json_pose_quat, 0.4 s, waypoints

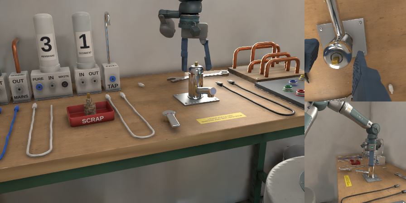R 544 188 111, 0 4 -100, 32 95 4, 62. Camera -399 479 360, 92 -16 -35, -19 -98 -3
{"arm": {"position": [0.544, 0.188, 0.111], "rotation": [0.001, -0.162, -0.987, -0.019], "gripper": 0.062}}

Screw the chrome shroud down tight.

{"arm": {"position": [0.520, 0.185, 0.112], "rotation": [0.015, 0.272, -0.962, -0.021]}}
